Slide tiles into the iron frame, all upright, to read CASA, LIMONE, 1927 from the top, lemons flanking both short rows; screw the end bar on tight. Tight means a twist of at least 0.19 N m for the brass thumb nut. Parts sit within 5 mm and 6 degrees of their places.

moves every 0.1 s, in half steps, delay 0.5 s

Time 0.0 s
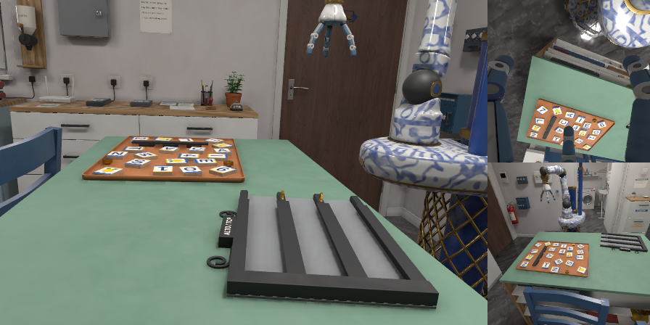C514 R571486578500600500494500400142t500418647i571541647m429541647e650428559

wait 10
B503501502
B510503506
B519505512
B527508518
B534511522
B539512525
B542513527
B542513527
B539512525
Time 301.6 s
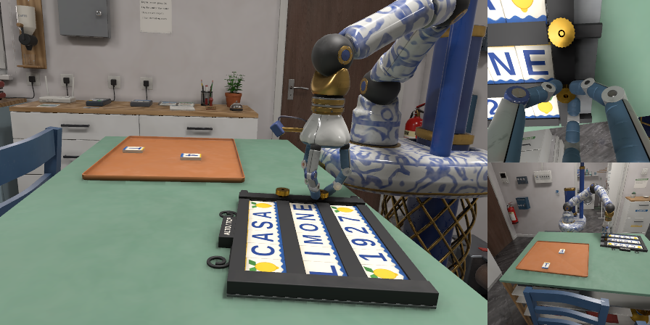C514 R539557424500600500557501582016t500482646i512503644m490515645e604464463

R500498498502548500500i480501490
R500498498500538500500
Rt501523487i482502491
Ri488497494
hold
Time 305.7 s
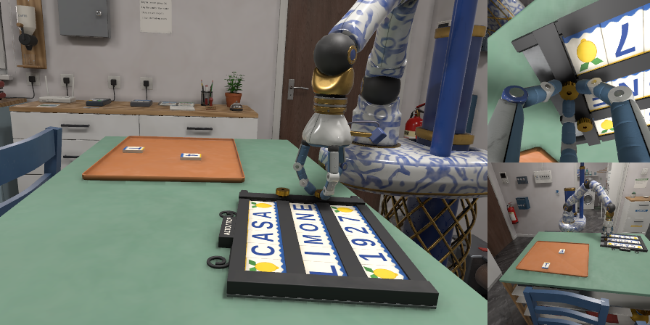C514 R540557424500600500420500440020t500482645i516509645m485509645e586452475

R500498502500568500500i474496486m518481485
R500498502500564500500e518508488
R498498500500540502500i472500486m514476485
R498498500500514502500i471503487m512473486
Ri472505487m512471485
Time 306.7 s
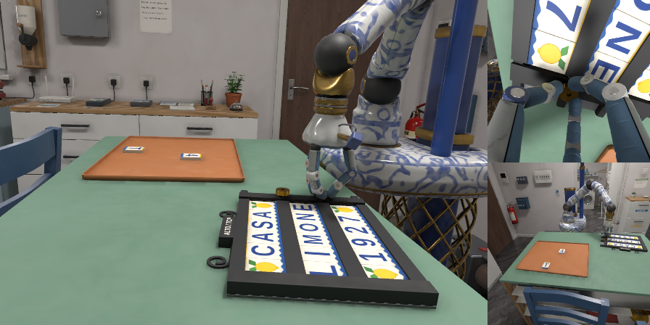C514 R540557423500600500403500523018t500483645i515499643m491515644e592455471

R500494506500490500500t500499500i501501500m498501500
R500490504500492500500t500499499i501502499
R500486502500494500500t500495499i505506500m493502500
R500480502t500490501i509512502m489501501
R502474500t500492501i508512502m489499501
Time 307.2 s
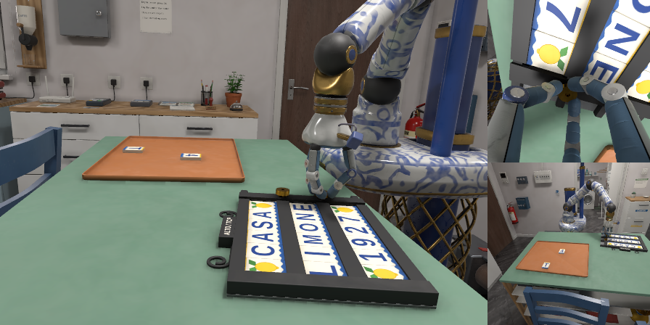C514 R540557423500600500402500522019t500482645i515499644m489515645e592455471

R500482500t500495501i505510502m491498501
Rt500498501
R500500500i501503501
Rm498500500
R500502500t500503500i498500500m501498500
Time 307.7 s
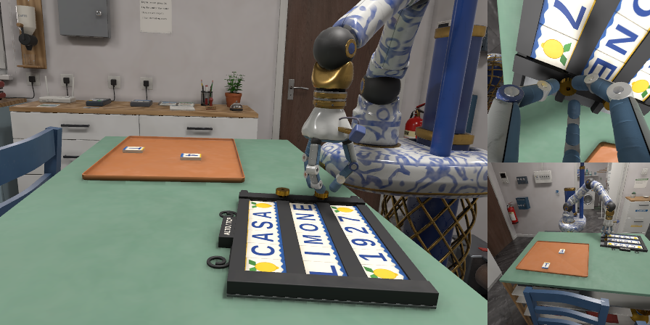C514 R540554424500600500401500515030t500476645i521504644m484517645e592453473

R500512500500504500500t500504499i495498499m504497499
R500524500500508500500t500512496i486493495m514491495
R502524500500508500500t500503500i497499500m502498500
R500518500500508500500t500505499i495497499m505497499
R500510500500508500500t500511496i488493494m512493494
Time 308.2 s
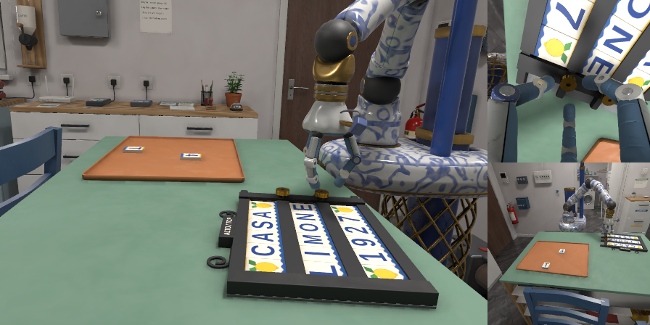C514 R540552423500600500401500515043t500470647i526514646m475515646e592452474

R500504500500506500500t500501500i499499500m501500500
Rt500496502i504503503m496503503
Rt500494503i506504504m494504504
Rt500501500i499500500m501499500
Rt500515493i482489490m519489490
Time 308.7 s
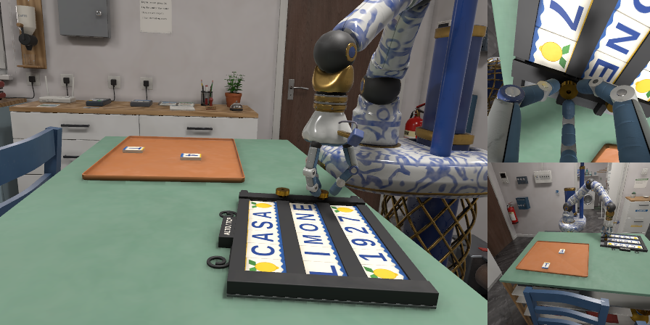C514 R540556423500600500402500520026t500478645i518510644m482510644e592454472

Rt500502500i498499500m502498500
Rt500498501i502501501m499501501
Rt500508497i489494495m512493494
Rt500521489i475486483m526486482
Rt500523487i472484480m529484479
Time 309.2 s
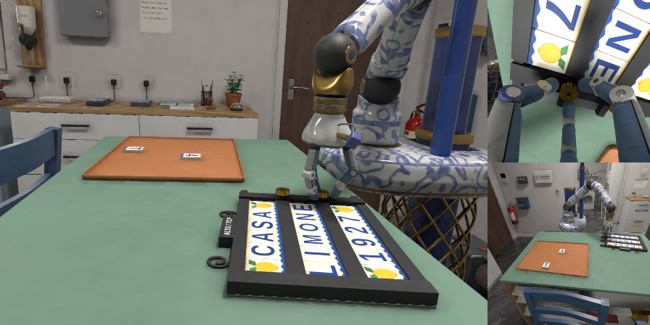C514 R540557423500600500403500523030t500477647i520511647m480512647e592454472

Rt500521488i474485481m527485480
Ri474485481m528485480
Rt500522487i472485479m529484478
Rt500523486i471484477m531483476
hold
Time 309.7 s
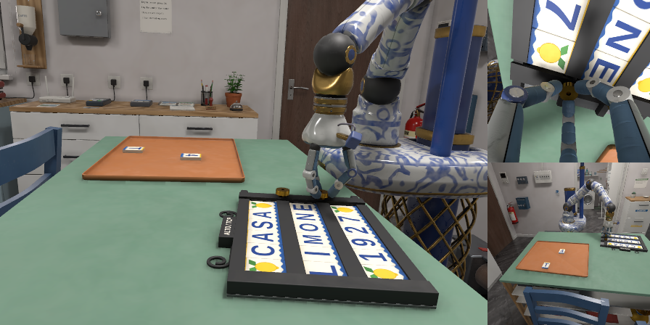C514 R540557423500600500403500523019t500482645i515508645m484509645e592454472

hold
R500498502
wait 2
R500498502500512500500
R500498502500522500500
R500498502500514500500
hold
Rt500518490i474490484m524485483
Rt500515492i477492487m521487486
R500498502500502500500
R500498502500512500500m521486486
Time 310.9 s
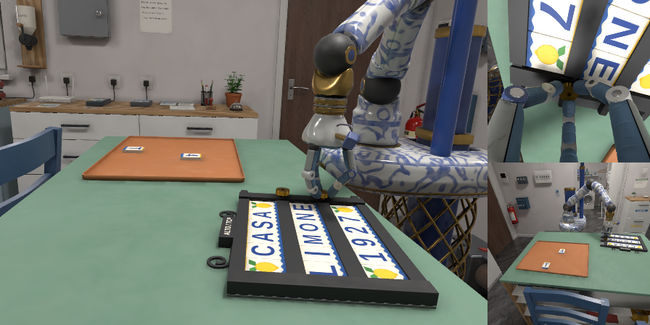C514 R540557423500600500405500531017t500483644i515507644m485509645e592455471

R500498502500520500500t500517491i475491484m522485484
R500498502500516500500t500519489i472490481m525483481
Rt500522487i468489478m527481478
Rt500523486i467489476m528480476
hold
R500498502500502500500i467490477m528479477
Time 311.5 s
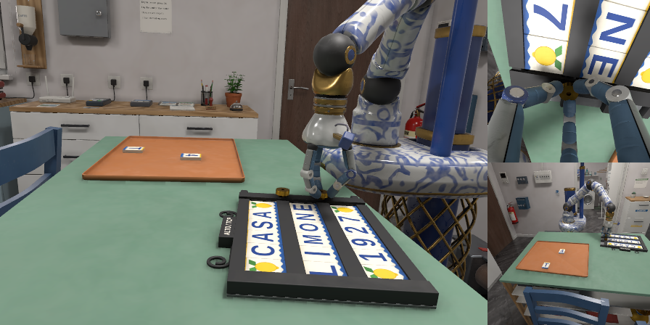C514 R540557423500600500408500539018t500483644i515506645m486510645e593455471

R500498502500512500500
R500498502500520500500
R500498502500514500500i466491477m527478477
R500498502500506500500
Rt500522487i465493476m526476476
hold
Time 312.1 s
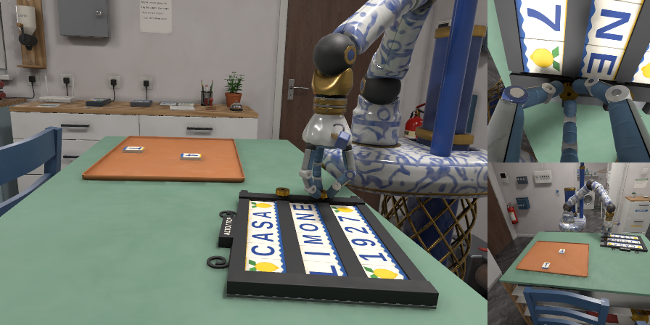C514 R540557423500600500410500544017t500483644i515505644m486510644e593455471

R500498502500504500500
R500498502500514500500
R500498502500524500500i465494476m526475475e512506494
R500498502500518500500
Ri464496476m525473475
hold
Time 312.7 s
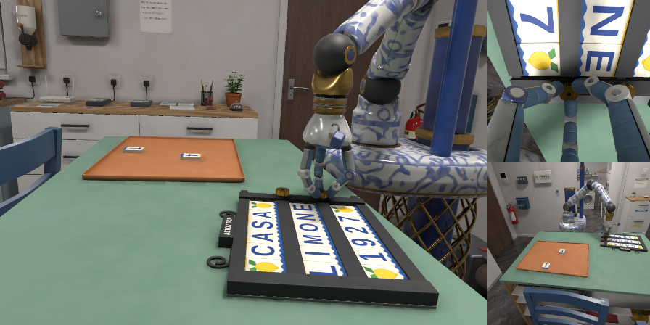C514 R540557423500600500415500552017t500484644i516505644m487511644e594455470

Ri464497477m525472475
R500498502500504502500
R500498502500516502500i463498476m525471474
R500498502500526500500
R500498502500520500500t501521488i463499477m523470476
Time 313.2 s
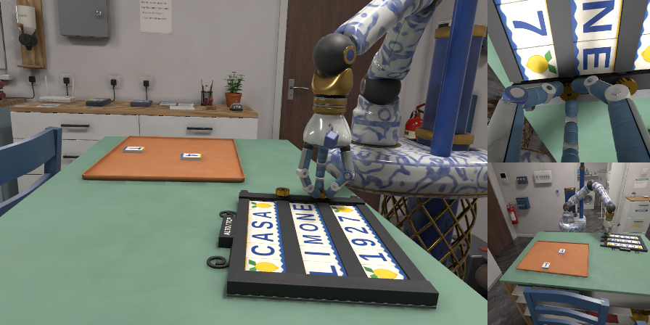C514 R540557423500600500421500561017t500484644i516504644m487512644e595456470

Rt501521488i463501477
R500498504t501521488
Rt501521488i462502477m522468475
R500498504500506500500
R500498504500516500500t501521488i462503477m521467475
R500498504500526500500t501521488
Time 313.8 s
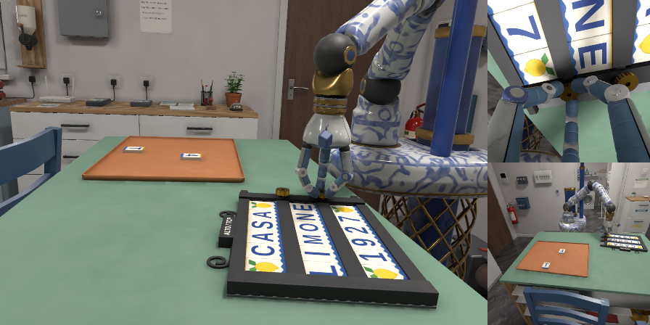C514 R540557423500600500429500570017t500484644i516503644m488513644e596457469

R500498504500520500500t501521488i462504477
R502498502500510500500t501522487m521466474
R500498498t501526485i484491489
Rt500520488i503481499m525499486
Rt500518490i506482503
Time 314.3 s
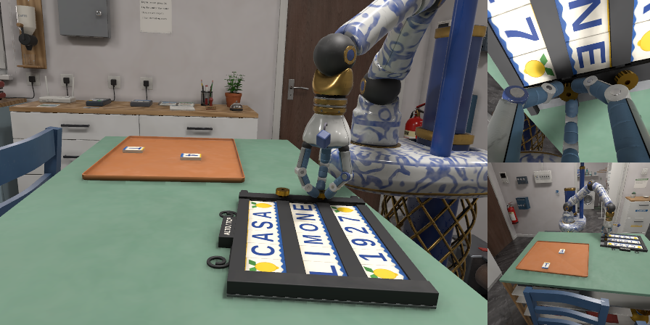C514 R540557423500600500432500573017t500484644i516504644m487512644e596457469

Ri501486498m524498487
R492506506502498500500t500514491i500491497m520500489
R492504506502494500500t500502498i512500505m506507499
R492502506502492502500t500486504i528510511m489517507
R492498506502492502500t500482504i531513511m482521508
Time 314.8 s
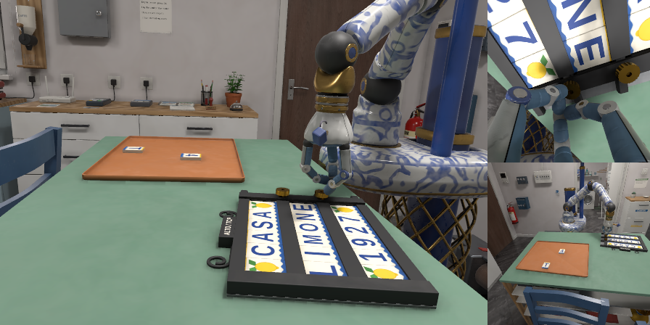C514 R541556423500600499439501579011t500490641i486508630m490491637e597457469

R496492502500492500500t500484503i524511508
R500488500500494500500t500473504i510502503m494509503
R500482500500496500500t500474503i485488491m518494491
R500482500t500495500i468479477m534483477
R488486500500496500500t500482498i507504502m493505502
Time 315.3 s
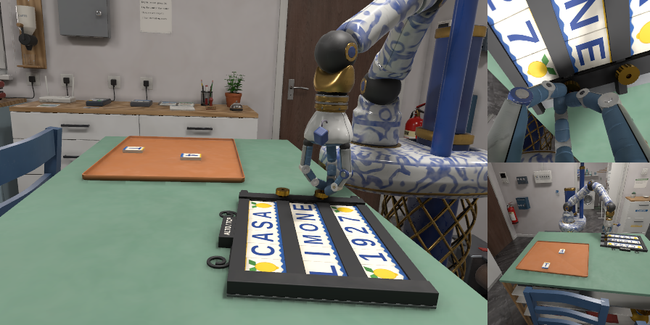C514 R541556423500600500436500577004t500487643i501505639m490495639e597456469

R470490501500490500500t500492497i518510508m482510508
R450496503500482500500t500495498i519514510
R434502503500474500500t500509499m491506504
R432504503500474500500t500511500i502502501m498502501
R440506503500478500500t500512500
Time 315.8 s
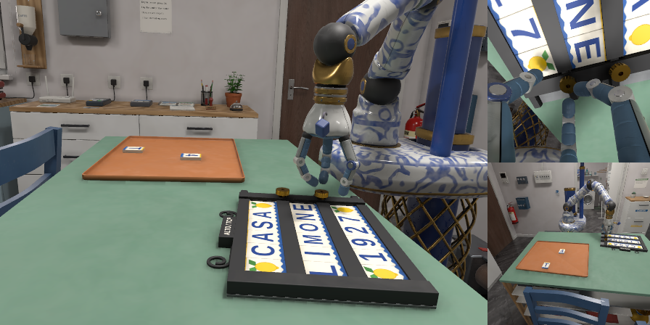C514 R540552424500600500433500574027t500453649i507504639m492504638e597455471

R462504501500486500500t500512500
R484502500t500512500
Rt500510500i498499500m502499500
R500500500498500502500t500508498i487492495m513492495
Rt500502500i501500500m500499500
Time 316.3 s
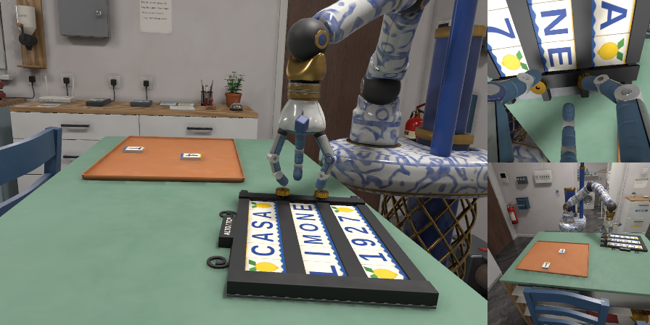C514 R526552424500600500420500561052t500454647i524514647m475514647e586458469

Rt500504499i497498498m504498498
Rt500501501i507504502m493504502
hold
Rt500499501
R502500500
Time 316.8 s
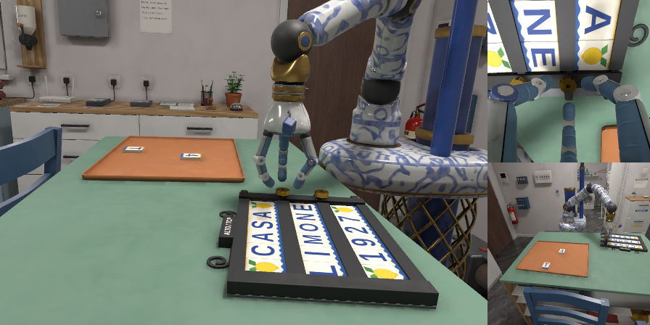C514 R521552424500600500417500555037t500470646i521513646m478513646e582460469

hold
hold
R500502500t500501500
R500510502t500503499i498499499m502499499
R500518502t500509497i489494496m511494496
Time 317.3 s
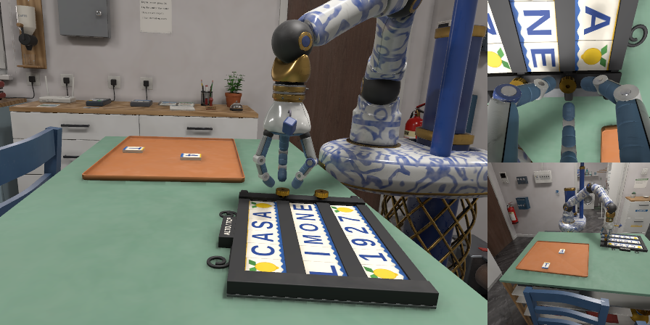C514 R521552424500600500417500555039t500472646i523514646m476514646e582460469

R500518502t500501500i499499500m501499500e502512490
R500516500t500508498i491494497m510494497
R500510500t500498501i503501502m497501502
R498504502t500505499i493496498m507496498
R500502500t500513495i484491492m516491492
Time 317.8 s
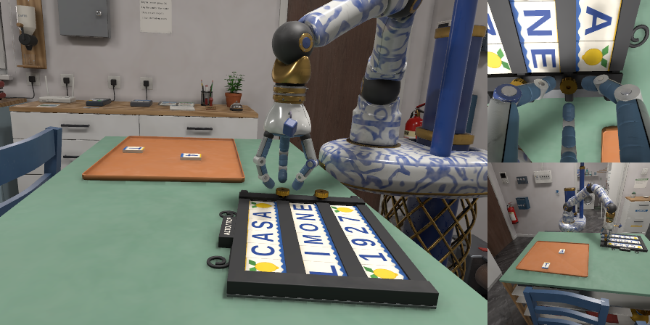C514 R521554424500600500417500555039t500473647i524514646m476514646e582460469

Rt500498502i502502502m497502502
Rt500495502i505503503
Rt500500501i499499500m501499500
Rt500515493i482490490m518490490
Rt500526486i469482478m531482478
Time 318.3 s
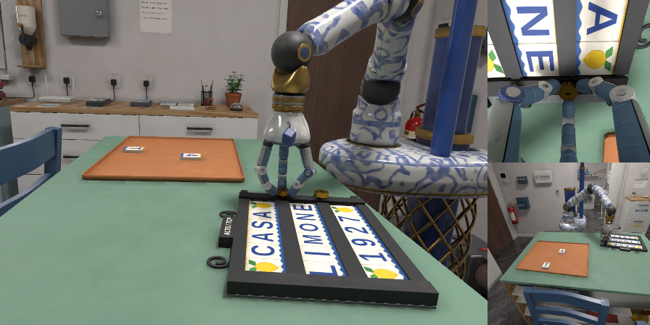C514 R521557424500600500417500555025t500479645i518510645m482510645e583462467

Rt500526484i468482475m532482475
R500498502500502500500t500524485i469483476m531482476
R500498502500516500500t500524486
R500496500500530500500
R500496500500536500500m529482477
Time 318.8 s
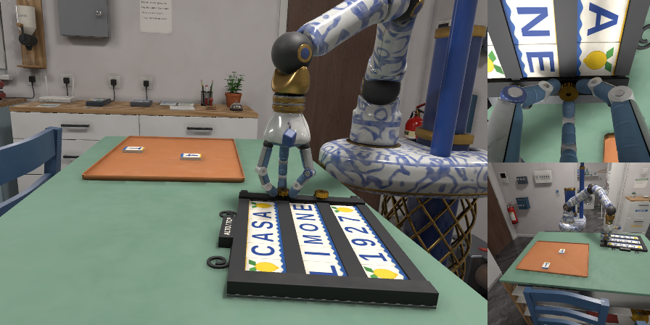C514 R521557424500600500417500555025t500479646i517510646m483510646e583462467

R500498500500536500500
R500498500500532500500m527479478
R498498498500528500500
R498498498500526500500i467486476m524477478
R498498498500524500500
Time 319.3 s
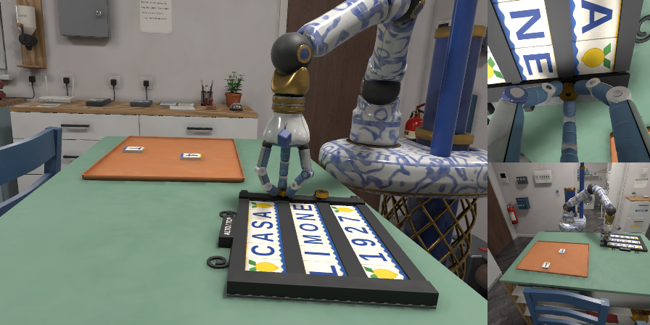C514 R521558424500600500424500565017t500483645i515508644m487510644e583463467

R498498500500516502500i466488476m522475478
hold
R498496500500502500500i465490476m521473478
hold
Rm520472478
